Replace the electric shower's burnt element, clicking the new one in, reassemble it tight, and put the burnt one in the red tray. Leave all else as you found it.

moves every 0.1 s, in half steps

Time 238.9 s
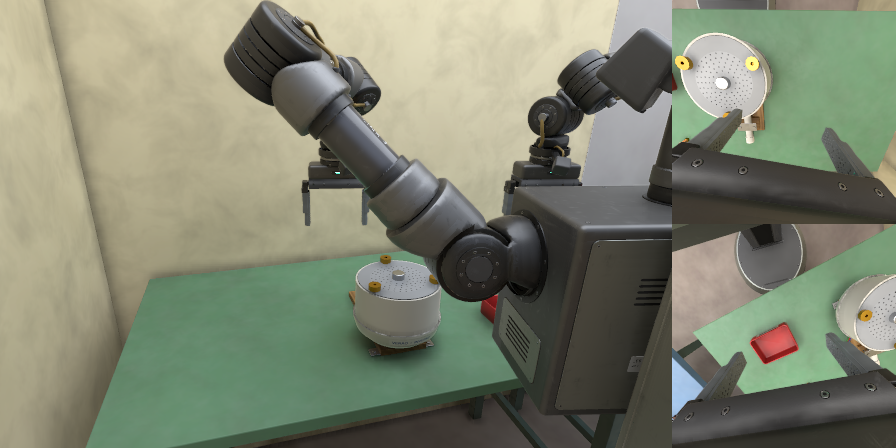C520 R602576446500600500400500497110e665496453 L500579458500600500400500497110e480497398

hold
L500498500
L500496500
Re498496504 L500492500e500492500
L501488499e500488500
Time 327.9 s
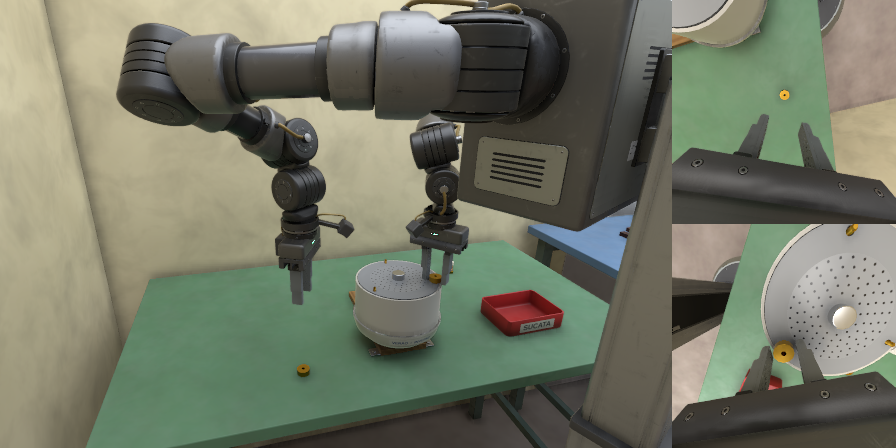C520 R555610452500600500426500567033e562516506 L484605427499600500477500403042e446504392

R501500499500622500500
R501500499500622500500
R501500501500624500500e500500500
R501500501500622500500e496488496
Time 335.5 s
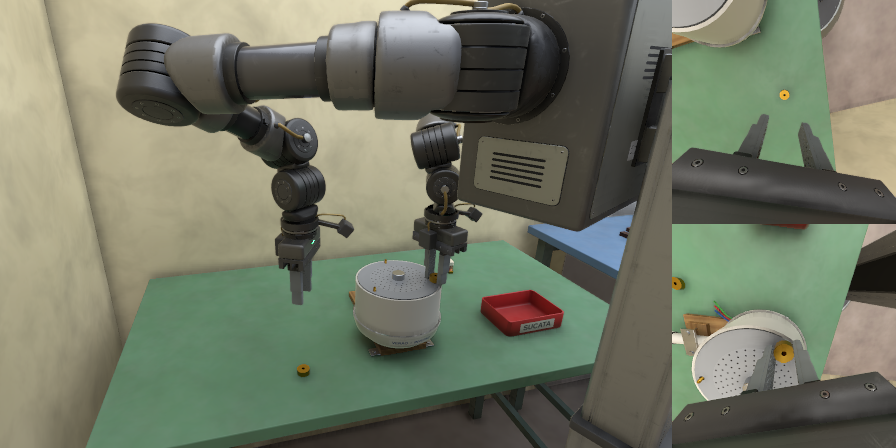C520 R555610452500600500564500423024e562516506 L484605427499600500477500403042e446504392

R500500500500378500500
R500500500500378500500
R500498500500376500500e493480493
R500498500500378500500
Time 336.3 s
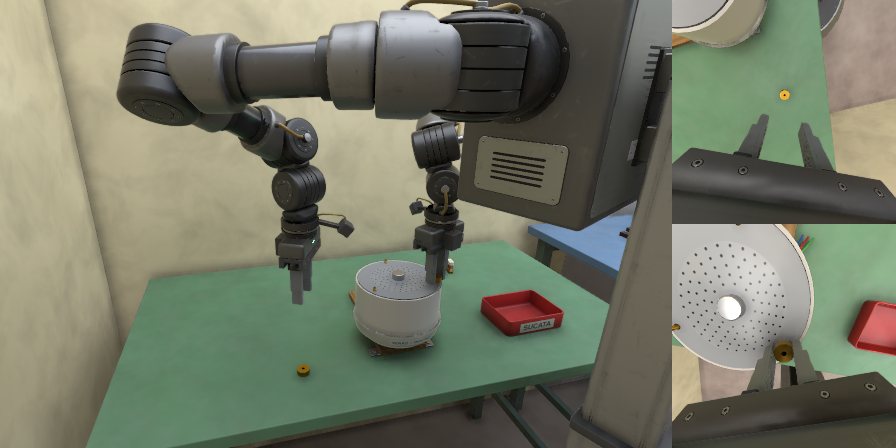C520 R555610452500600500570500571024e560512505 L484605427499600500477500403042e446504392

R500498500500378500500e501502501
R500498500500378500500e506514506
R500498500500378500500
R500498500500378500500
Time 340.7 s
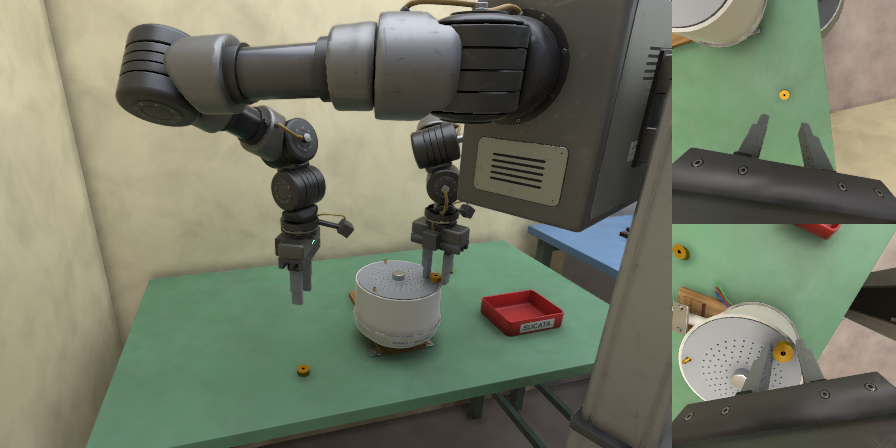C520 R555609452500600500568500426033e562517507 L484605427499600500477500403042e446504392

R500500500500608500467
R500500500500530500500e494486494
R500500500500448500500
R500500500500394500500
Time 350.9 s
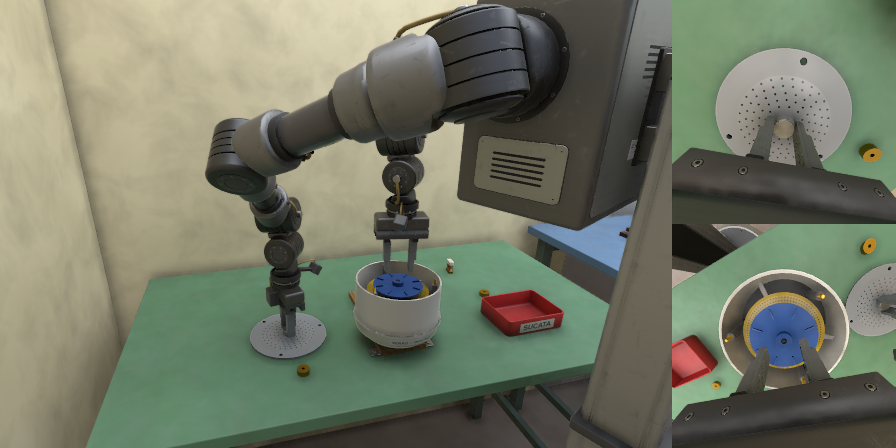C520 R535606457500600500400500495041e560510505 L472649460500600500545500411026e462535418

L501506501500500500516
hold
L501502501500500500500
hold
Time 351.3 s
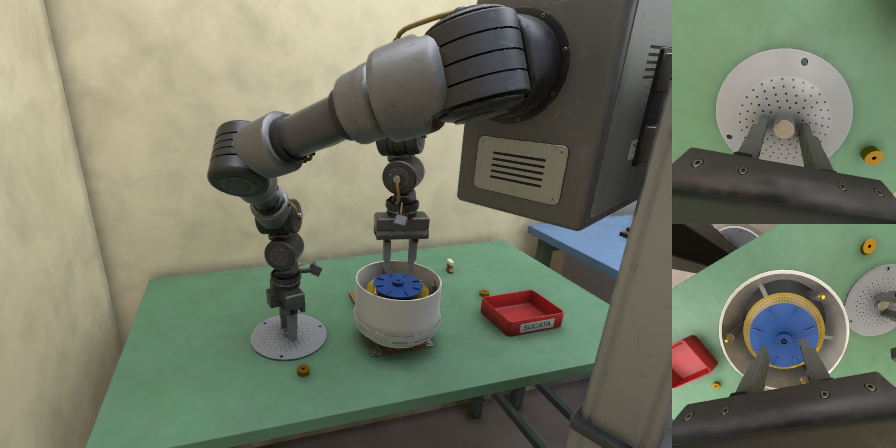C520 R535606457500600500400500495041e560510505 L472650460500600500545500411042e463536418

hold
hold
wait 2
R500516500
R500532500 L500500500
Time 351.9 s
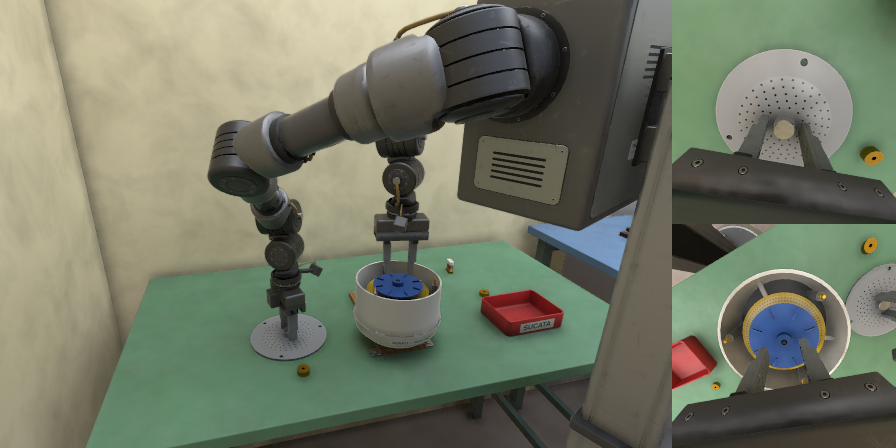C520 R535608457500600500400500495041e560511505 L472650460500600500545500411042e463536418

R500536500
R500530500
R500520500
R500512500
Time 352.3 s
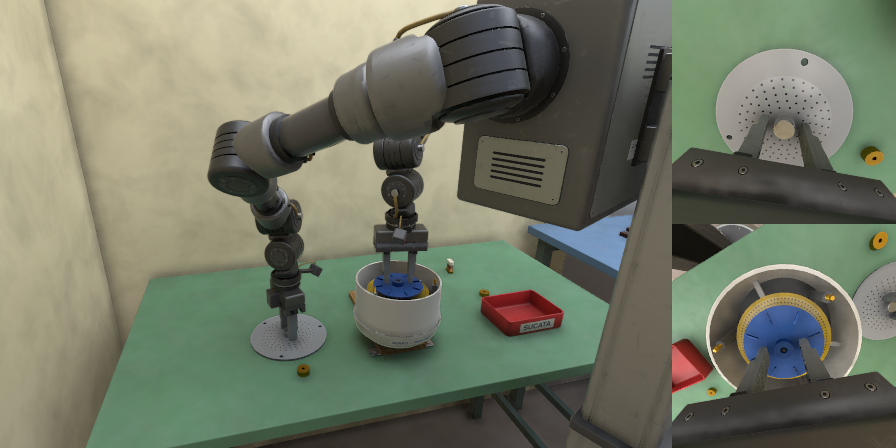C520 R535614457500600500400500495041e561515504 L472650460500600500545500411042e463536418

R500506500
R501504499500500500460
R500502500500500500460
R500502500500500500461
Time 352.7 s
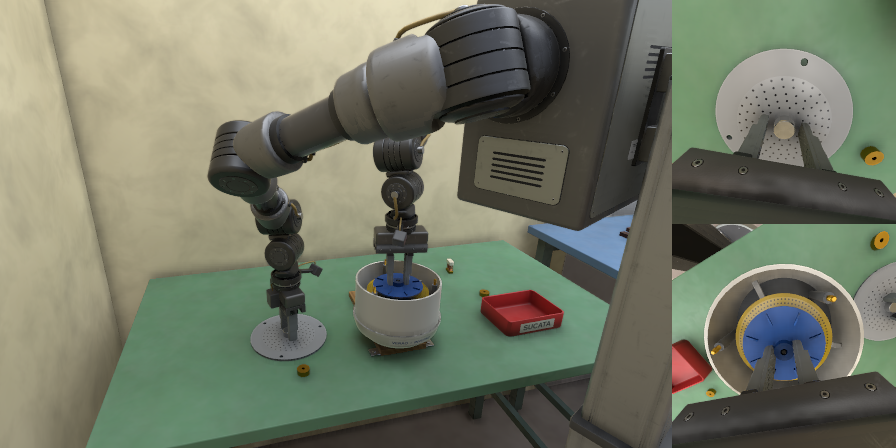C520 R535614457500600500400500495024e561516504 L472650460500600500545500411042e463536418

hold
hold
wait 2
R500484500 L500480500
R501466501 L503456500500502500500
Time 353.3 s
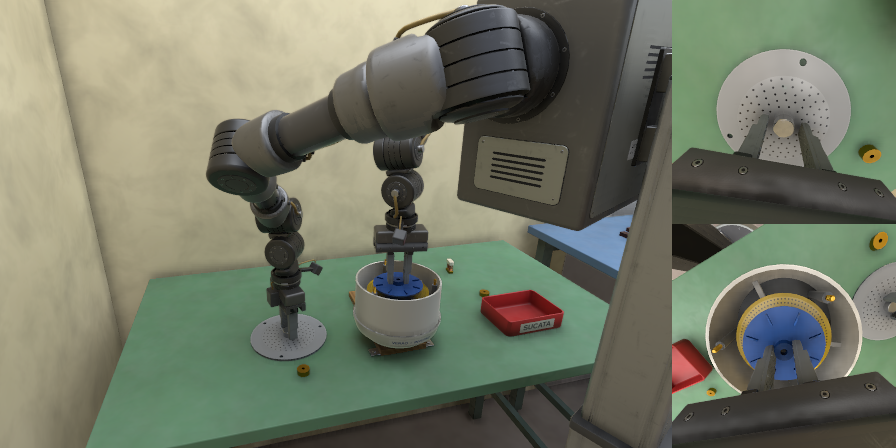C520 R535613457500600500400500495024e561515504 L472647460500600500545500411042e462535418

R503444503500502500500 L514428500500508500500
R510436510501506501500 L531414497500516500500
R533448532500510500500 L548404497500520500500
R557472559500512500500 L561406498499522499500
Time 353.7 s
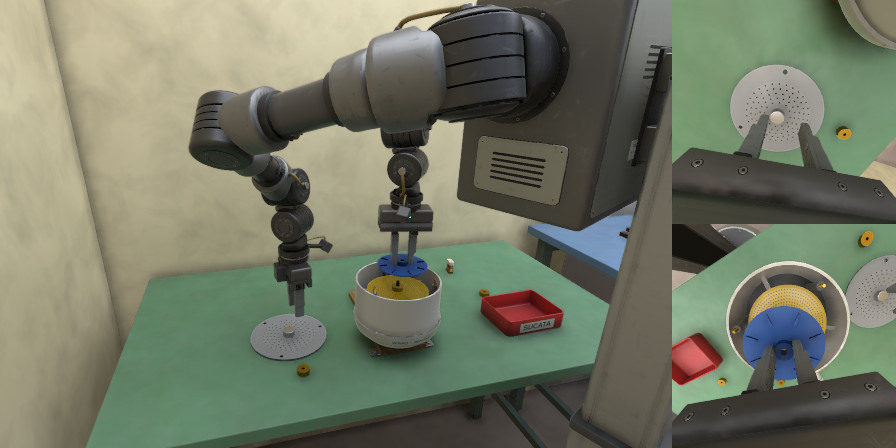C520 R539602461500600500400500500024e562507508 L478631459500600500535500406042e458524416

R574492581500514500500 L566406501499522499500
R582502591500516500500 L569408501499522499500e500438523
R586508592499516499500 L571410499499522501500e506438528
R584512588500514497500 L575416498499522501500e513444535
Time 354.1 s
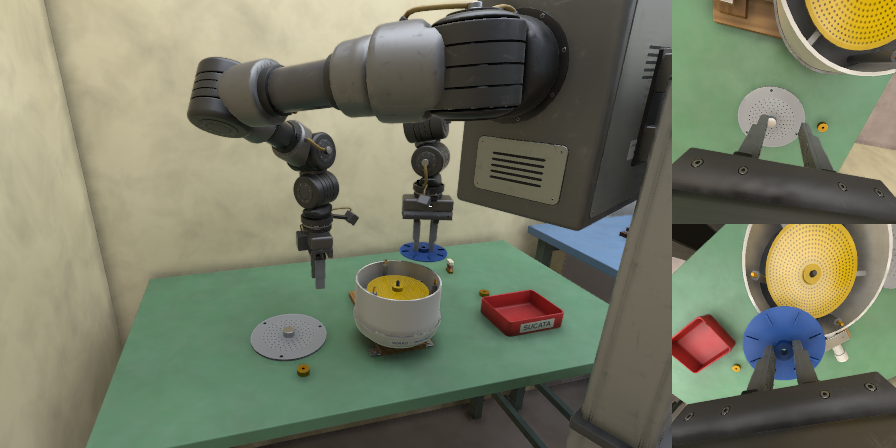C520 R555603479500600500401500510024e577506525 L492612459499600500521500402042e457512420

R579532583501514499500 L588434496500522500500e525458546
R569558573500514500500 L599456496499522499500
R559582563500516500500 L607478496499524499500
R549598553500516500500 L612494497499522499500
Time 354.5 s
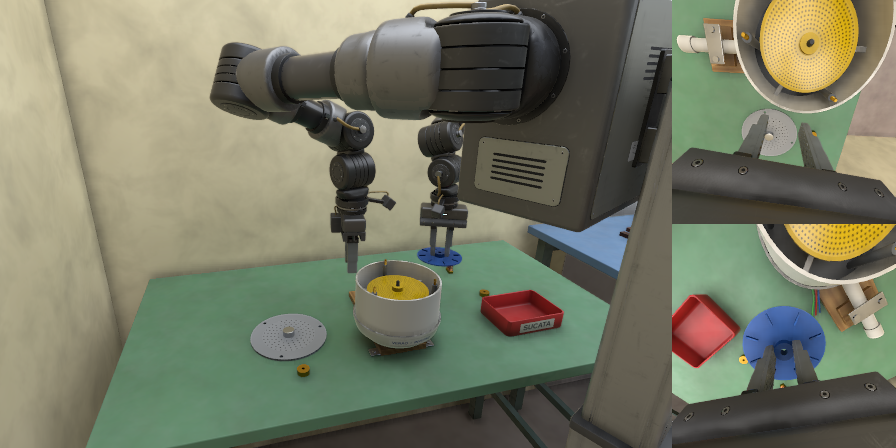C520 R568615493500600500402500520024e595514537 L512604458500600500505500400042e464506431

R542608546500516500500 L613504496499522499500
R537610539501514501500 L606508495500522500500
R533610532501514501500e545572497 L589508495500522500500
R526606525501514501500e535568490 L568506496500522500500
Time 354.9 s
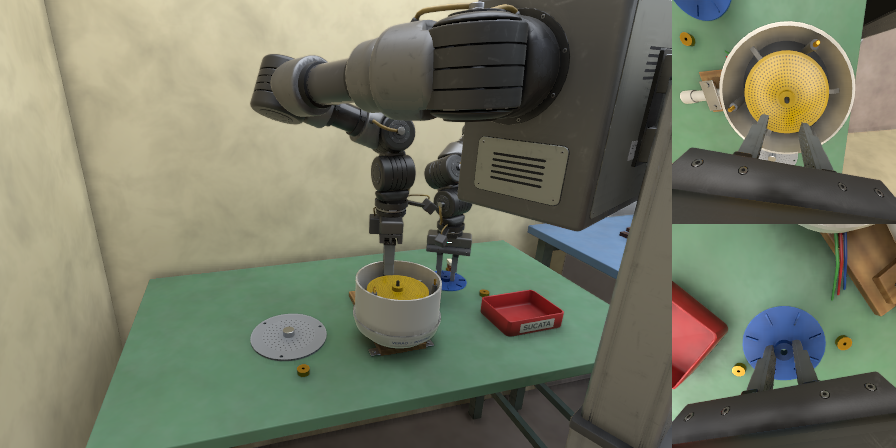C520 R575637500500600500405500530024e607529539 L531606458500600500490500400042e477510444

R516588518500514500500 L541504498500522500500
R507566510500512500500 L521504498500522500500
R500538503
R499520499 L501500499499506499500
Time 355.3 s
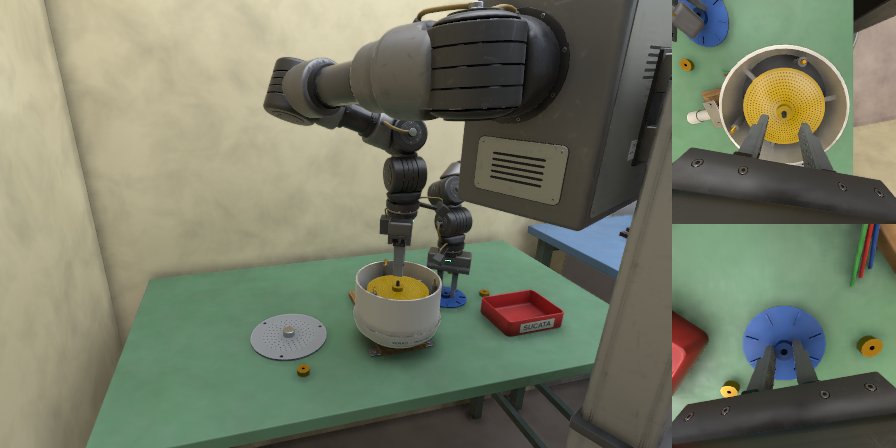C520 R577649502500600500407500536024e610539536 L535606457499600500478500402042e482511448

R500510497
R500506500500500500518 L500500500
hold
R500502500
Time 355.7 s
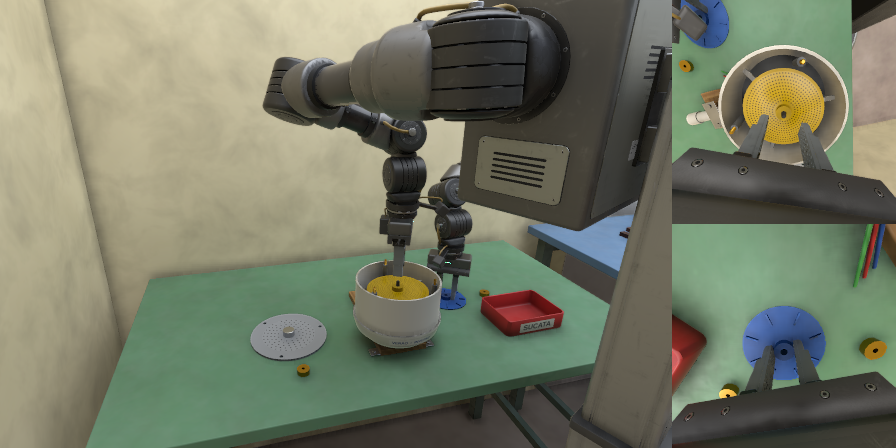C520 R577650502500600500407500536034e610540536 L535606457500600499478499402042e482511448

hold
hold
hold
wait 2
L500520500
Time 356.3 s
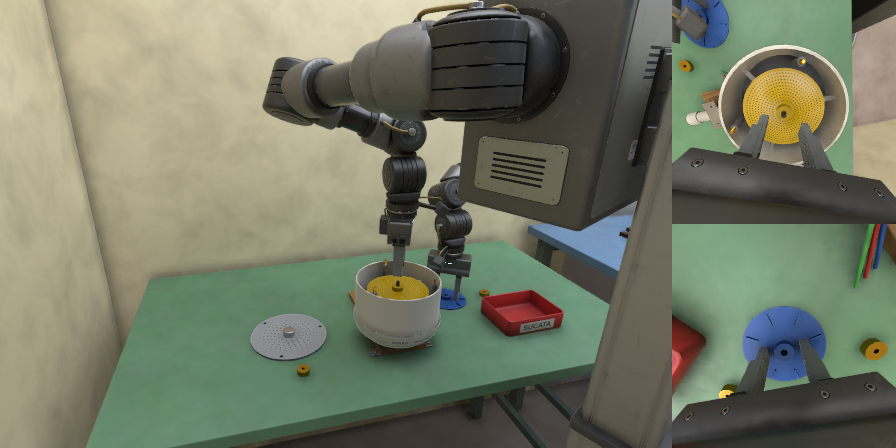C520 R577650502500600500407500536042e610540535 L535606457500600499478499402042e482511448

L500542500
L501552499
L501546499
L500532500
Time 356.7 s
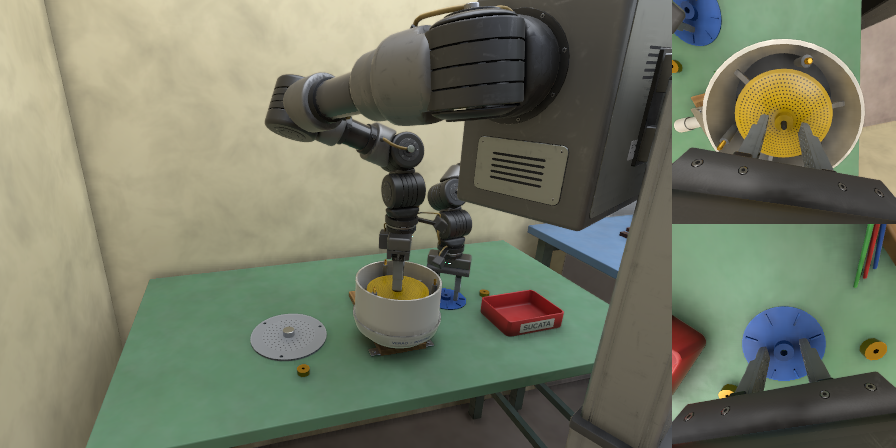C520 R577650502500600500407500536042e610540535 L535616457500600499478499402042e483518447

R500500500 L500518500
L500508500
L500504500501500501460
L500502500500500500460
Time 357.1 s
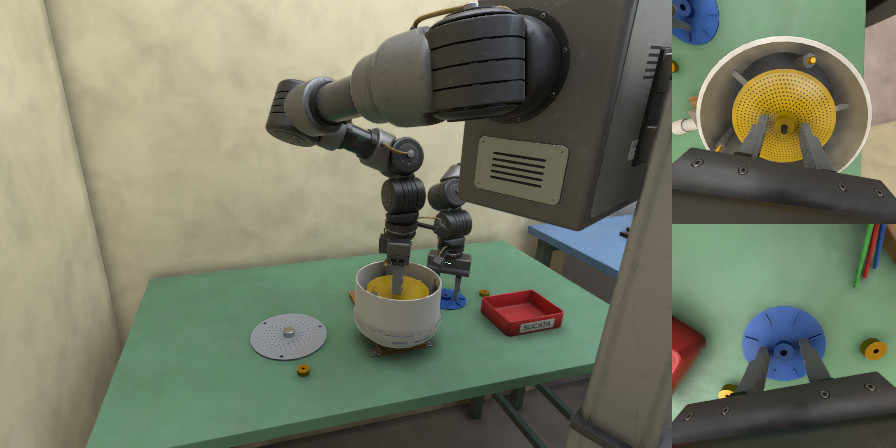C520 R577650502500600500407500536042e610540535 L535618457499600500478500402042e483520447

L501502499500500500460
hold
L500500500500500500472
L500500500
hold
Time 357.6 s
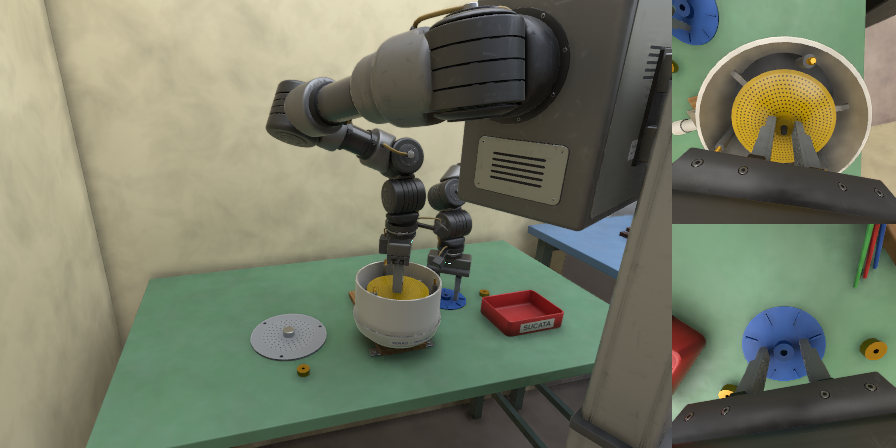C520 R577650502500600500407500536042e610540535 L536618457500600499478499402023e483521447

hold
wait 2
R500480500 L500484500
R499456499 L500466500
R493428493 L500442500
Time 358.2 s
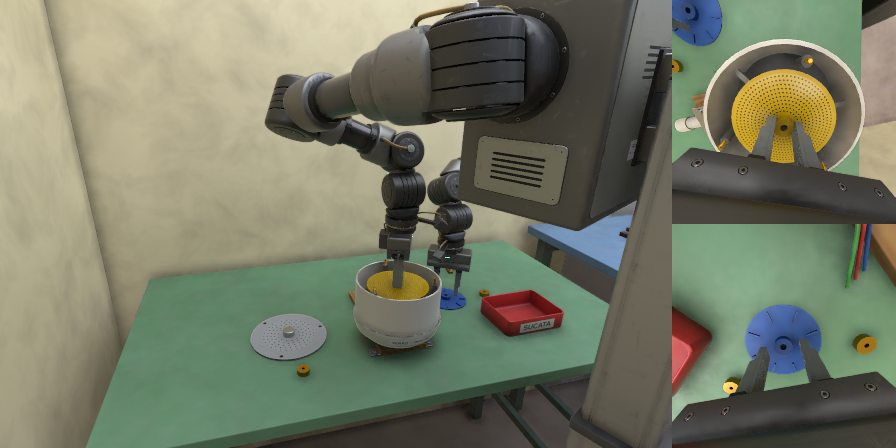C520 R576645502500600500407500536042e610538537 L535614457500600500478499402023e483518447

R486410483 L497428497500498500500
R477400475 L480434489500490500500e477438492
R469398466 L456452479500480500500
R463404458 L427478465500474500500
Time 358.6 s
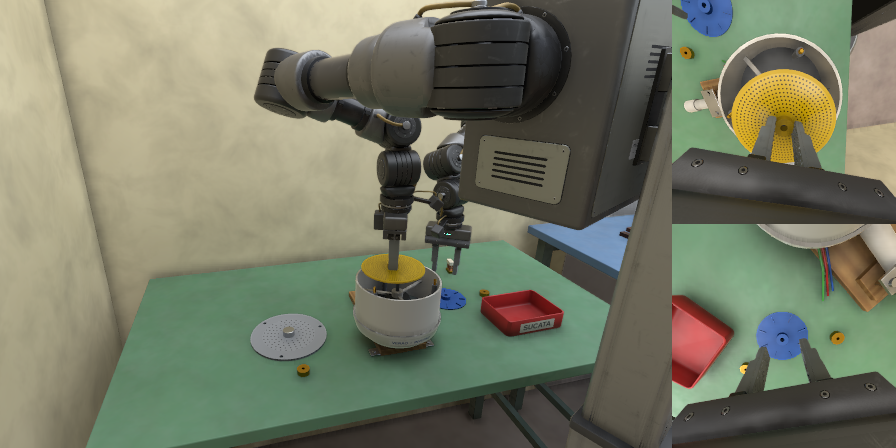C520 R572625497499600500407499536042e605526539 L530602455500600500487500401023e478507446

R453408451 L405494457500472500500
R450412445 L393504452500472500500
R447418443e422436468 L392506450500472500500
R443438436 L393506449500472500500
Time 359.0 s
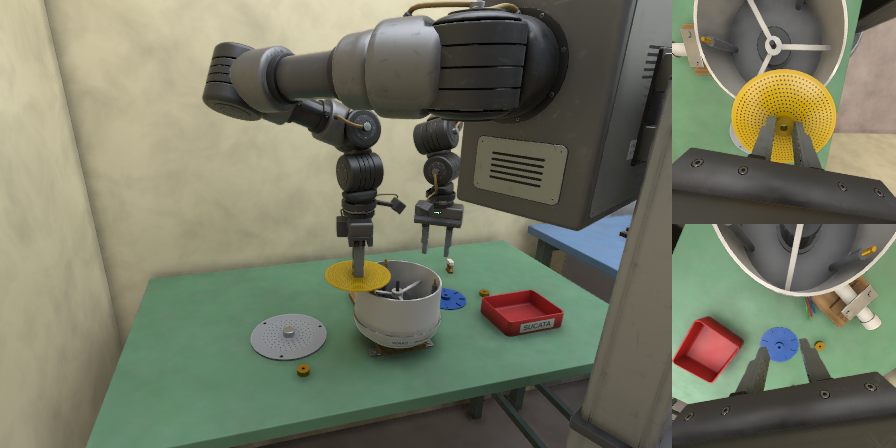C520 R562608486500600500407500536042e591514534 L510603446500600500506500400023e462506428

R434458427 L398510450500474500500
R428478419 L399526452499472501500e441506389
R424492417e411484422 L402542454499472501500e456516399
R426502419e416482415 L406558459501472501500e466530403
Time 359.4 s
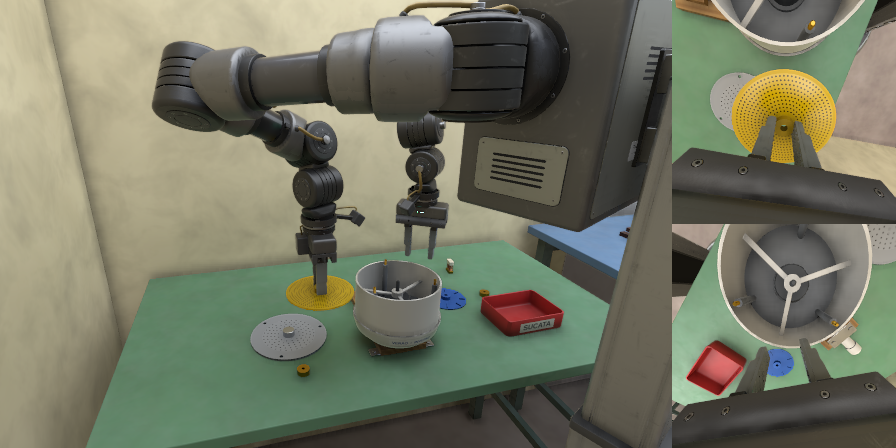C520 R547605470500600500407500536042e573510521 L490609436500600499525499403023e450508406

R427506423e426490416 L410566460501474501500e476538410
R443508436 L416570460501474501500e484538420
R457508450 L418570461500472500500
R474504472 L419570463500472500500
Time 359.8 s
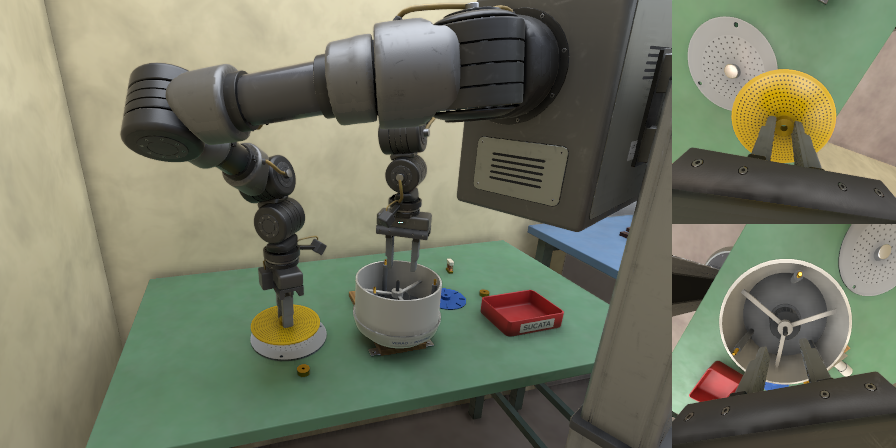C520 R536606458500600500407500536042e562509507 L473623428500600500542499409023e446515390

R486502486 L416570463500472500500
L416570463501472501500
L418570461501472501500
L423570464501474501500
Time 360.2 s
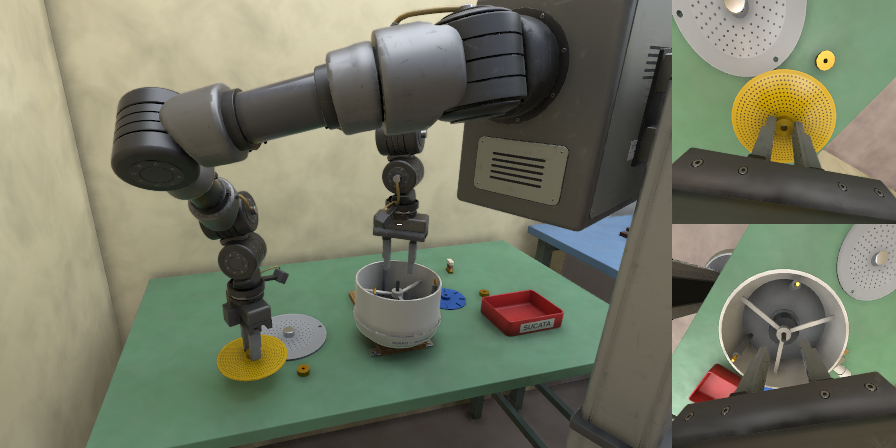C520 R535606457500600500407500536042e560509505 L456637421500600500559500419023e446522380

L433570468500474500500
L456560479500478500500
L479548490499482501500
L493530499500490503500
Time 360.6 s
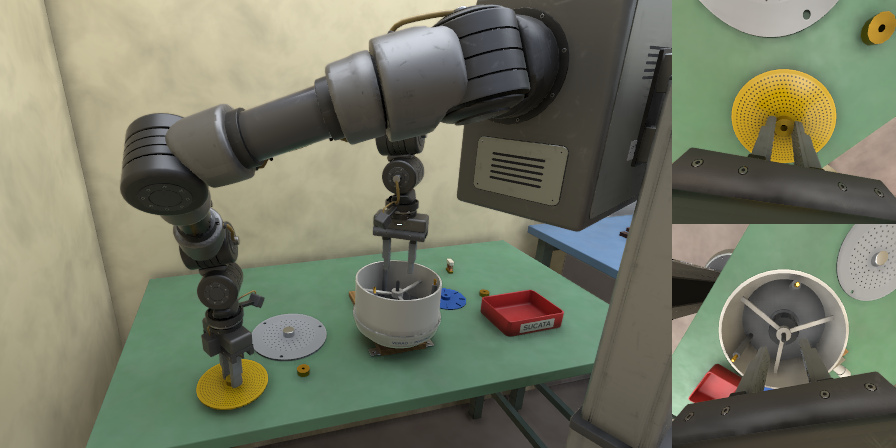C520 R535606457500600500407500536042e560509505 L448648417500600499570499428023e448529379

L500518500
R501500499 L501508501
L501504501500500500519
L500502500
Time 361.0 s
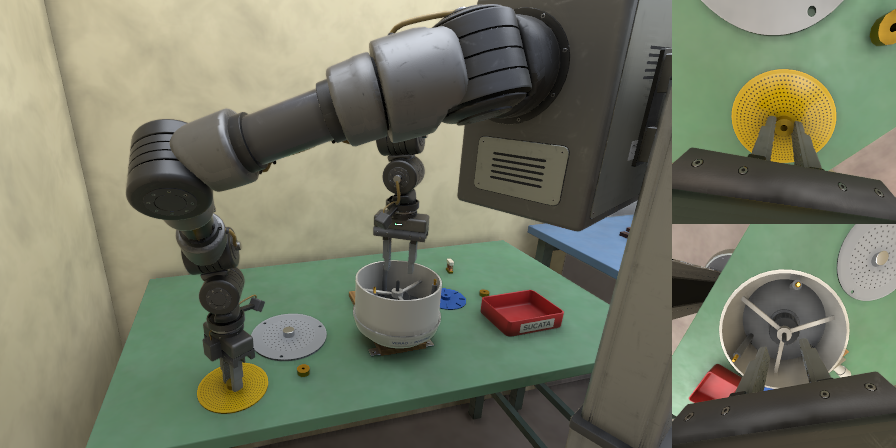C520 R535606457500600500407500536042e560509505 L448650417500600499570500429023e449531380

hold
hold
hold
hold
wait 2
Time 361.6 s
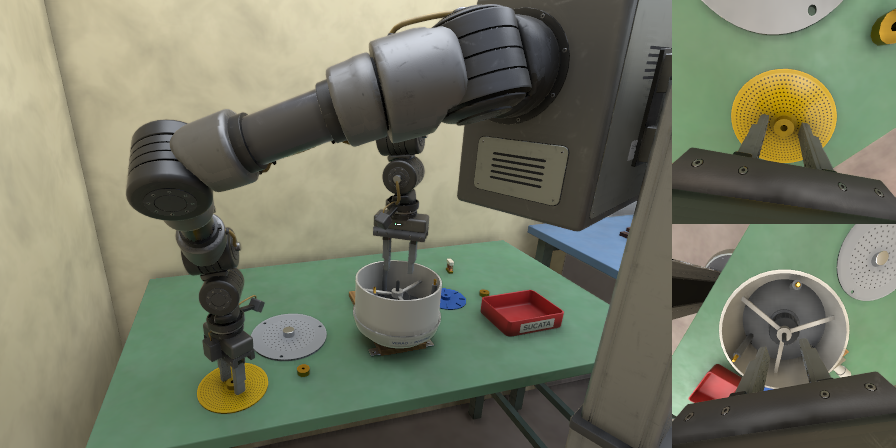C520 R535606457500600500407500536042e560509505 L448650417500600499570500429042e449532380

R500518500
R500536500
R500554500
R500556500
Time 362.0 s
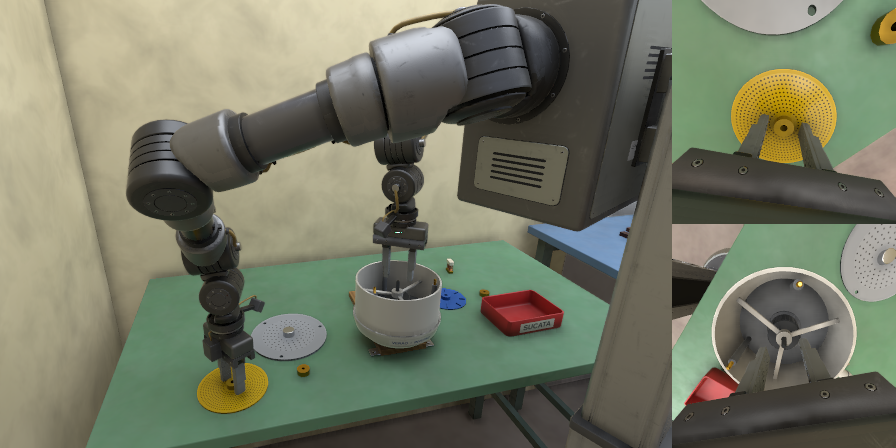C520 R535612457500600500407500536042e560514504 L448650417500600499570500429042e449532380

R500548500
R501534501
R500520500
R500512500
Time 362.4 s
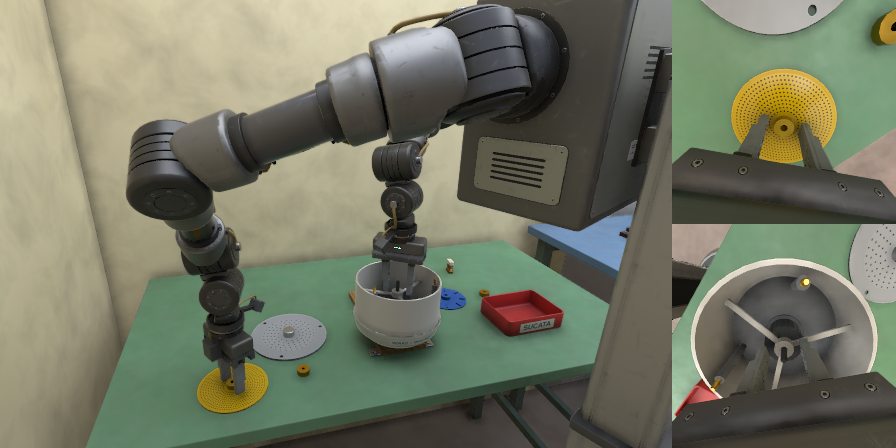C520 R535620457500600500407500536042e561520503 L448650417500600499570500429042e449532380

hold
R501502501500500500460
R501502501500500500460
R500502500500500500460
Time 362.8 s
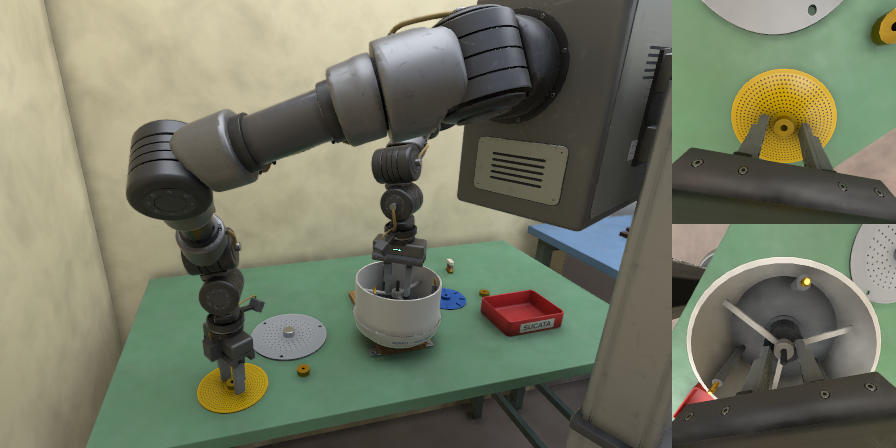C520 R535621457500600500407500536025e561520503 L448650417500600499570500429042e449532380

R500502500
hold
hold
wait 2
R500486500 L500480500500500500532
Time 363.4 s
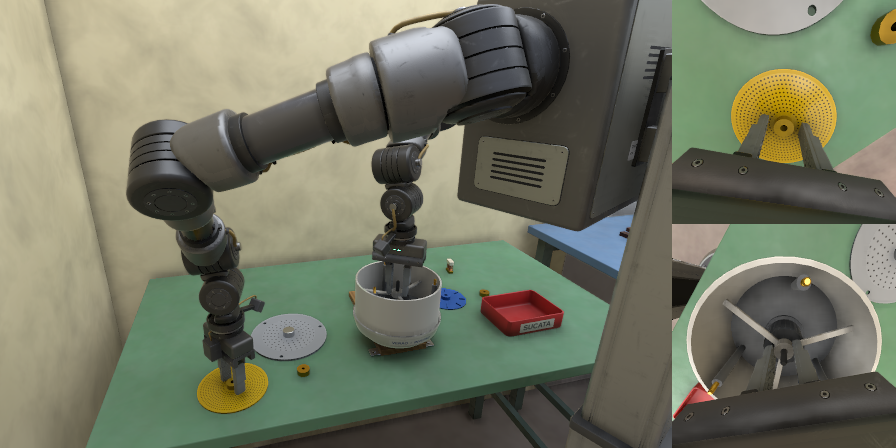C520 R535621457500600500407500536025e561520503 L448650417500600499570500429042e449532380

R500466500 L504458501500504500500
R500432500 L523436511500516500500
R501410499 L547430521500528500500e487452504
R503392500 L570428532500536500500e490456518
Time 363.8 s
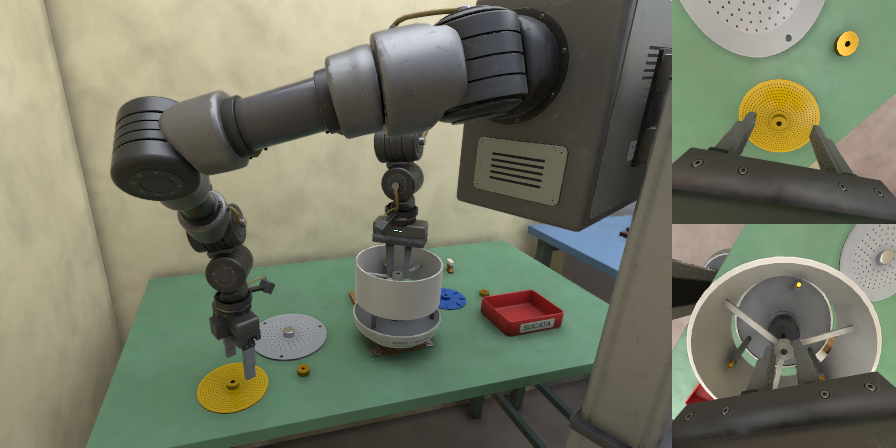C520 R535607457500600500407500536025e560512505 L454638420500600500560500420074e447524378

R504392501 L581434537500538500500e495462534
R511408508500504500500 L587438540499538499500
R523434520500508500500 L588438541499536499500
R547462538500510500500e532452542 L591436541499536499500
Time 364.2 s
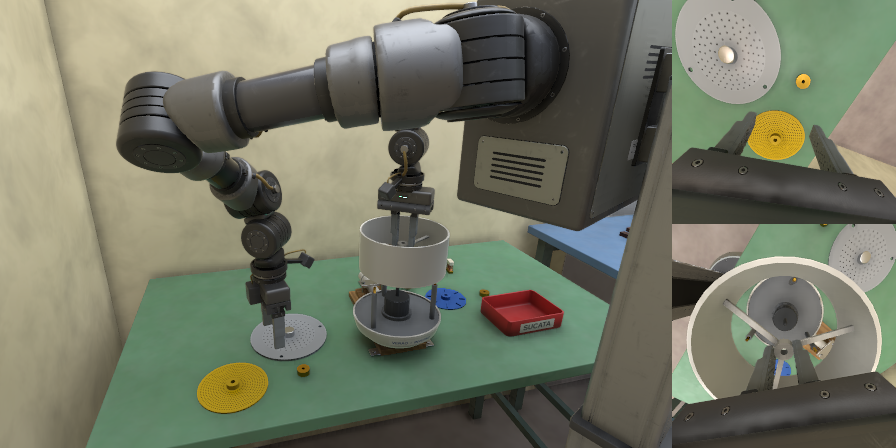C520 R538591460500600500408500539025e562499509 L471626428500600500538500408074e446518386

R573484557500512500500e544456552 L591438541500538500500
R590496568500512500500e559472566 L591438541500538500500
R597502572500512500500e570490574 L592438543500538500500
R596504571499512499500 L591438541499536499500
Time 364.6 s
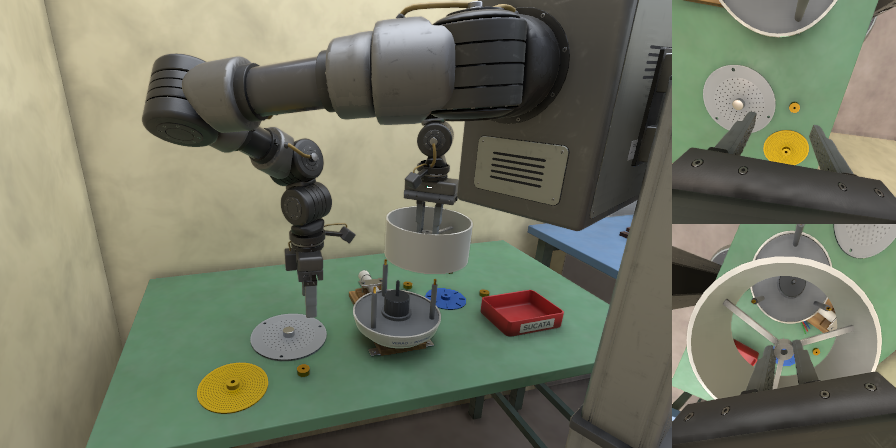C520 R555590473499600500412499547025e573493521 L489613436499600500513500401074e449512401

R594506572500512497500 L591442541499536499500
R593506571501512499500 L594454544500536500500
R594510572501514499500 L601468546500538500500
R593522568500514500500 L605484547500538500500
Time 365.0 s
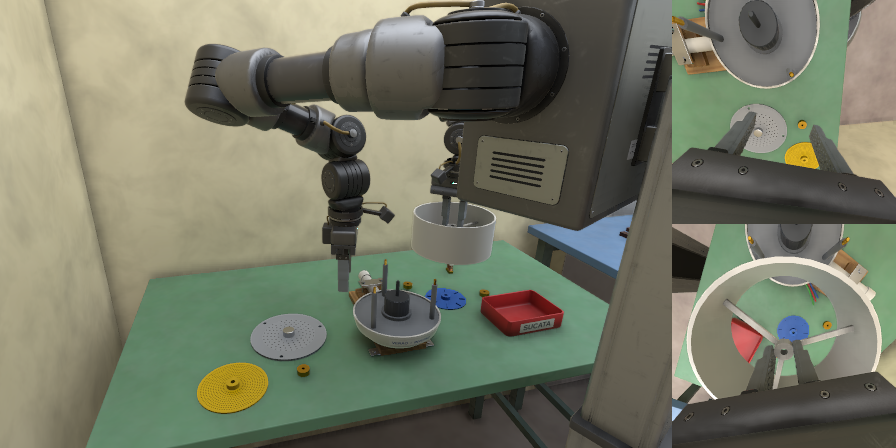C520 R574592487500600500416500555025e591495535 L508605445500600500488500401074e457507421

R591538567500512500500 L607494548499536499500e580502609
R586550564500512500500 L604504548500536500500e583508601
R581554563500512500500 L598506546500536500500e586510590
R580556561501514499500 L585508536500538500500e576512571
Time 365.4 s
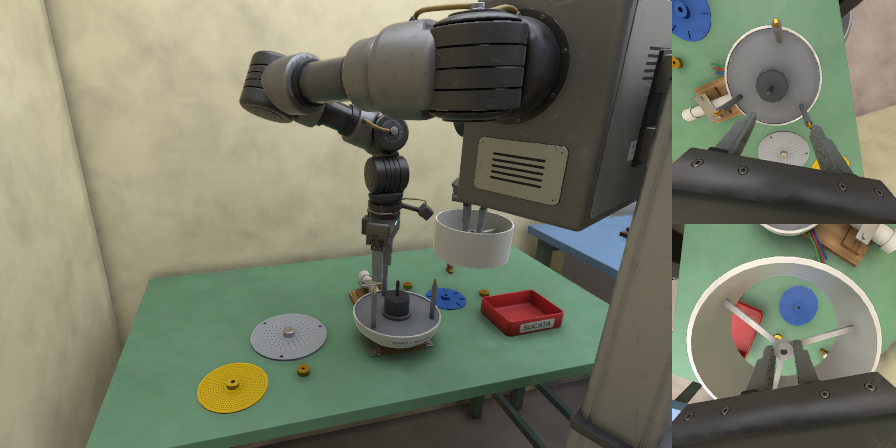C520 R591602500500600500421500561025e615503546 L528605454499600500463500407074e473509441

R581558560501514499500 L565506528500538500500e561508552
R581558560500512500500 L540506517500536500500e537502531
R581558560500512500500 L521504510500534500500e520500517
R580556561500512500500 L507500504501522499500
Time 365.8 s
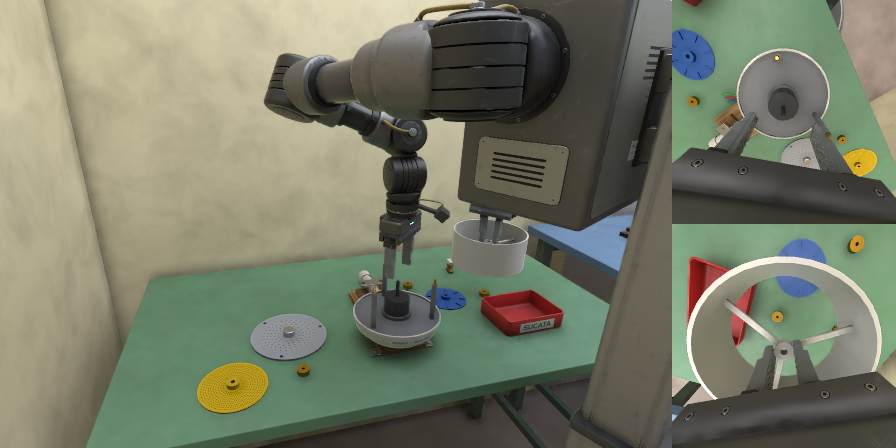C520 R607614512500600500427500568025e642512548 L535606457499600500442499419074e482510449

R580556561500514500500
R580556561500514500500e620528475 L499500499
R580556561500514500500 L499500499500500500500
R576558557501512501500
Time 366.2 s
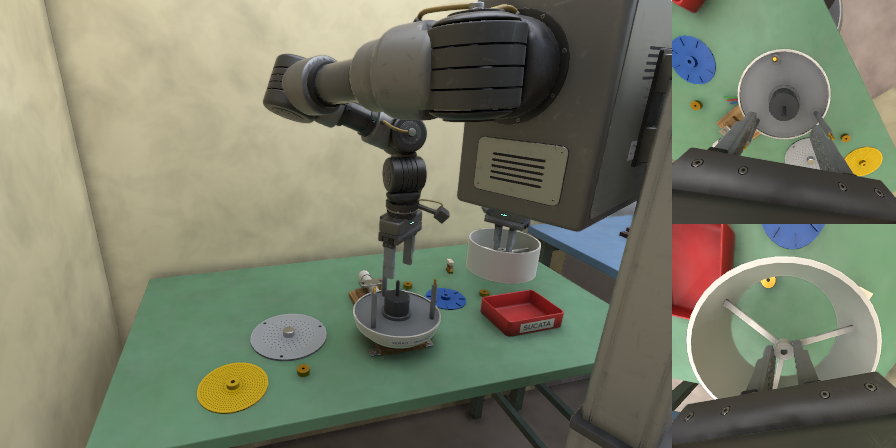C520 R623626525500600499433501574025e665517544 L535606457500600500440500420074e482510449

R566560550503512500500 L500500500
R546554533501510499500
R523544517500508500500
R506528506
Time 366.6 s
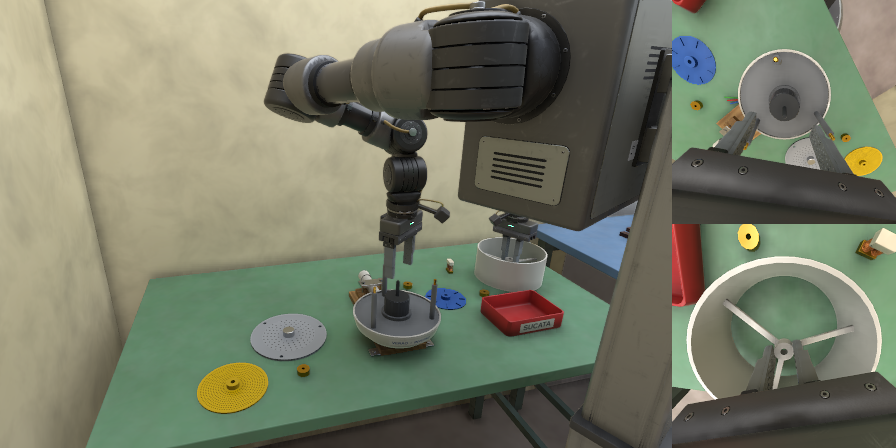C520 R631637531500600500438500579025e673521541 L535606458500600500440500420074e482510449

R500518500500502500500
hold
R501504499500500500517
R500502500
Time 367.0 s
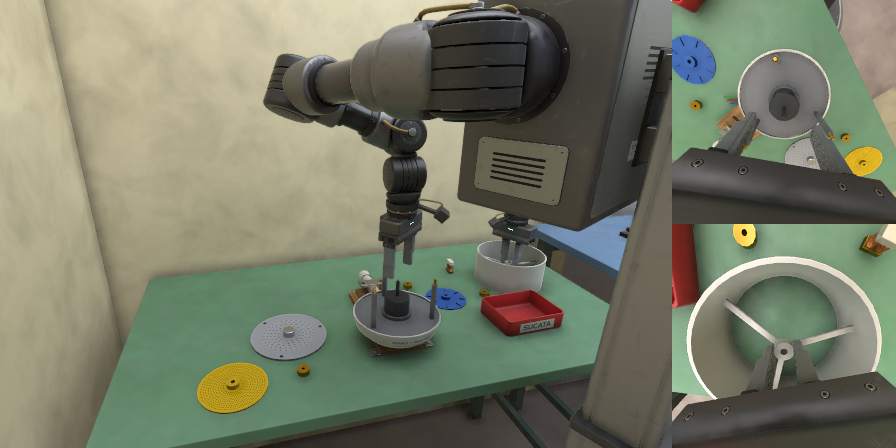C520 R631638531500600500438500579025e672523541 L535606457500600500440500420074e482510449

R500502500
hold
hold
hold
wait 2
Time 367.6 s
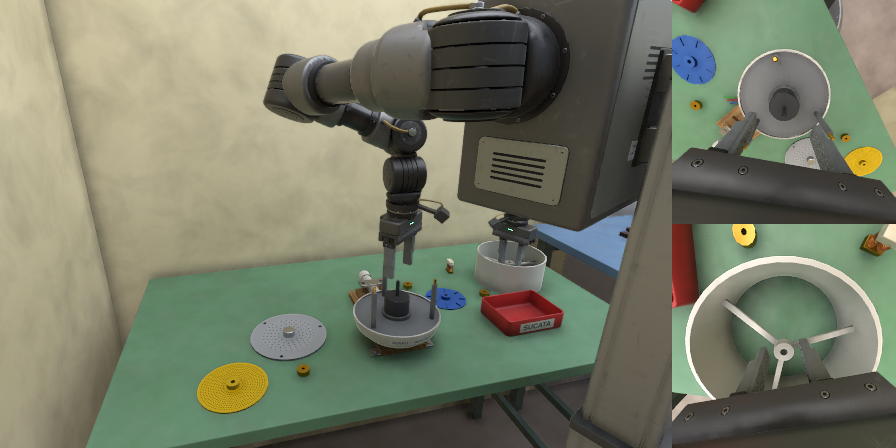C520 R631639531500600500438500579042e672523541 L535606457500600500440500420074e482510449

L500520500
L500544500
L500570497
L499580499
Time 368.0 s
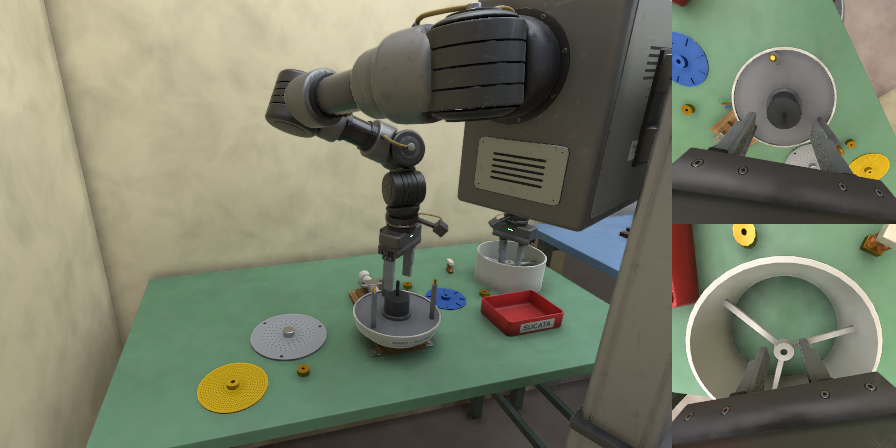C520 R631639531500600500438500579042e672523541 L535616457500600500440500420074e483516448

L499570499
L500552500
L500530500
L501518499
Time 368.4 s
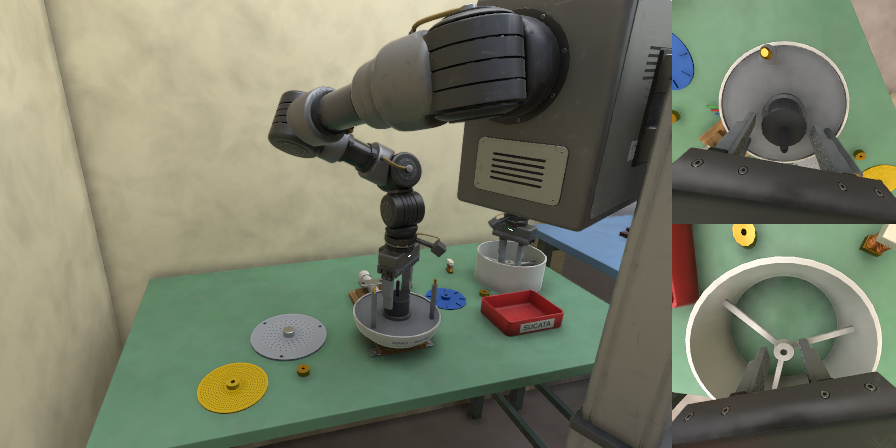C520 R631639531500600500438500579042e672523541 L535625457500600500440500420074e484525447

L501508499
L500504500500500500460
L499502501500500500460
L500502500500500500460
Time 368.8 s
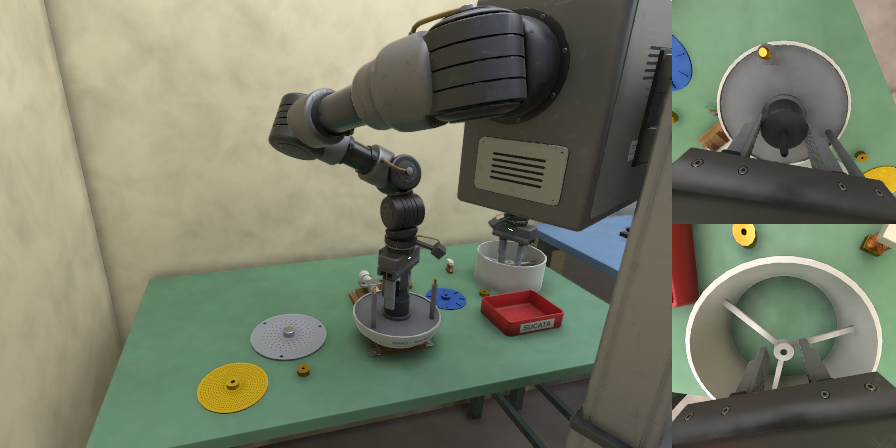C520 R631639531500600500438500579042e672523541 L535626457500600500440500420057e484526446

L500502500500500500460
L500502500500492500490
L500502500500454500490
R500496500 L500500500500410500490
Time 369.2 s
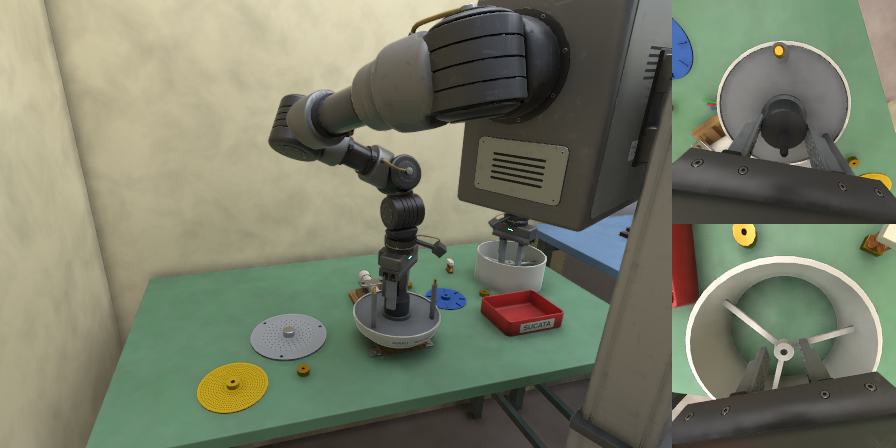C520 R631639531500600500438500579042e672523541 L535626457500600500456500410057e484527446

R499478499 L500500500500382500500
R499458499500500500490 L500500500500374500500
R499436499500502500500 L500500500500376500500
R494426494500504500500 L500500500500378500500
